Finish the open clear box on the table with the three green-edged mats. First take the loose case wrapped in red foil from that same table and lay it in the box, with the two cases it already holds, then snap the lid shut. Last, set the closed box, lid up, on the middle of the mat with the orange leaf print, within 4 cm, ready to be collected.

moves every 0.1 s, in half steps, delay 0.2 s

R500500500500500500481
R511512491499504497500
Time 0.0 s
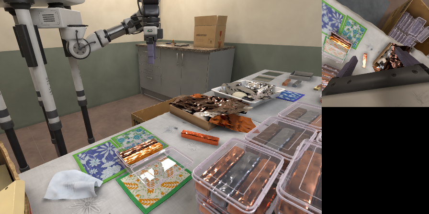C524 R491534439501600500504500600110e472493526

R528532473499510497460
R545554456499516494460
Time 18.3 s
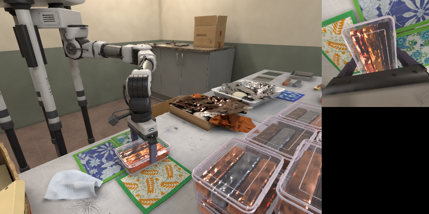C524 R483600372500600500441500581105e479531462

R549494414e448498399
R546502418497500501500e439498398
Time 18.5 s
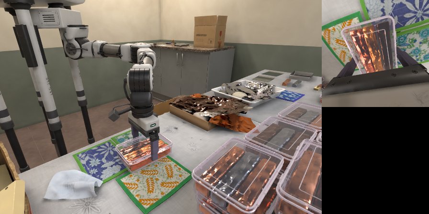C524 R486594367500600500441500581105e477529458

R532516442
R519530465
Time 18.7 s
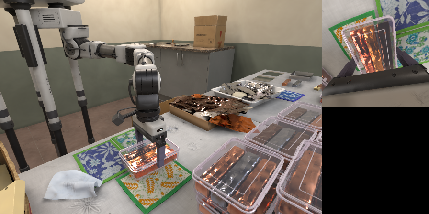C524 R491593358500600501441499581105e472529447

R510532485
R503524495
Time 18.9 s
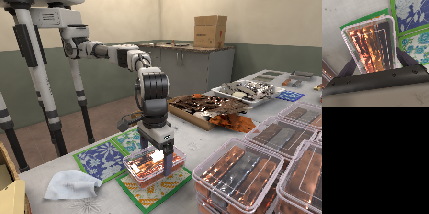C524 R494594352499600500441500581105e466529438

R503512499
hold
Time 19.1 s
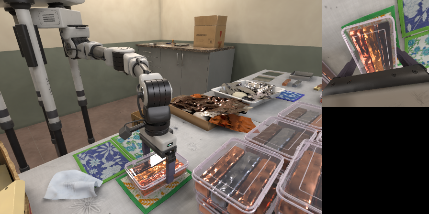C524 R495598350499600500441500581105e463531434

hold
hold
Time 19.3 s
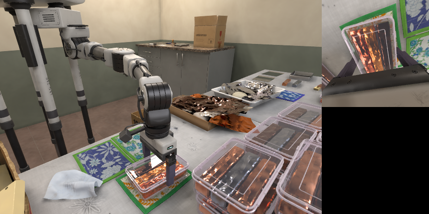C524 R496600350500600500441500581105e463532434

R498502499500500500505
hold
hold
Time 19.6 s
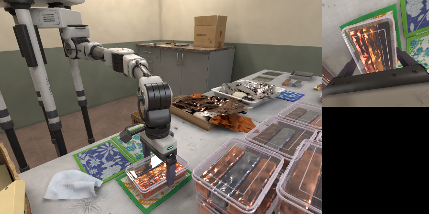C524 R496600350500600500441500581105e463532434

hold
hold
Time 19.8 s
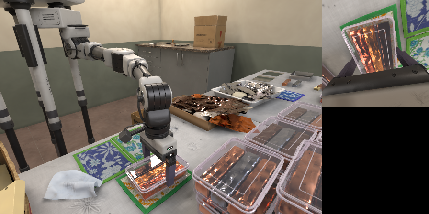C524 R496600350500600500441500581105e462532434

R502500501
R500486500
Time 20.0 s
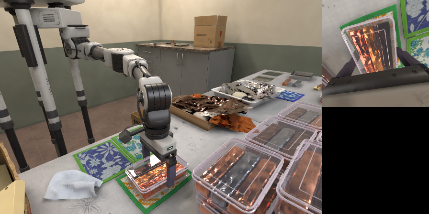C524 R496600350500600500441500581110e462532434

R500460500
R500432500
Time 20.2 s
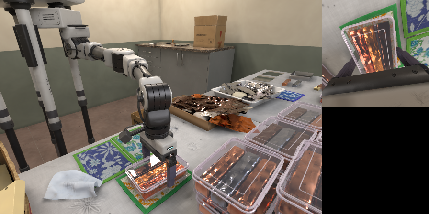C524 R496600350500600500441500581110e462532434

R502414501
R500416500
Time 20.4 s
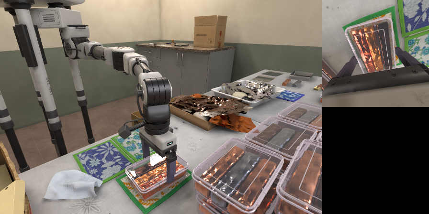C524 R496595350500600500441500581110e463531434

R500430500e498458499
R499454502
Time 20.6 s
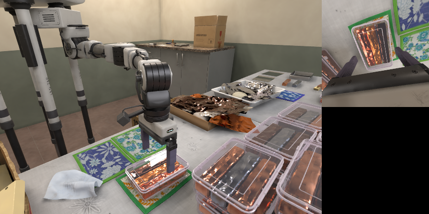C524 R496585350500600499441501581110e464527435

hold
R500496500
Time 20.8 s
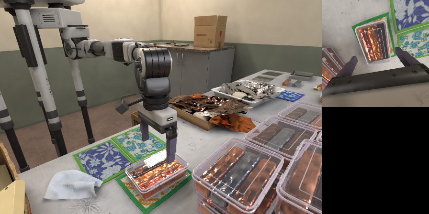C524 R496580350500600499441500581110e464522435

hold
hold
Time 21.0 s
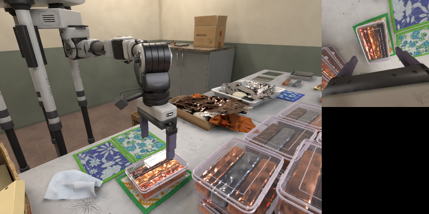C524 R496577350500600499441500581110e464521435

hold
hold
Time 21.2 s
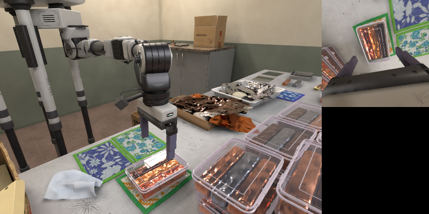C524 R496577350500600499441500581110e464521435

hold
hold
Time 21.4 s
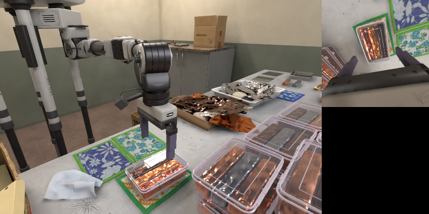C524 R496577350500600499441500581110e464521435

hold
hold
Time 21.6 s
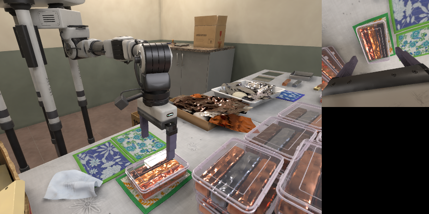C524 R496577350500600500441500581110e464521435

hold
hold
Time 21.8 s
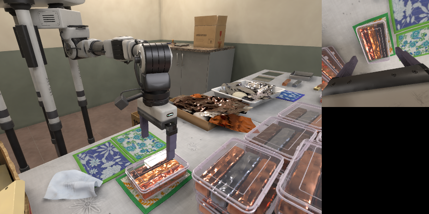C524 R496577350500600500441500581110e464521435

done
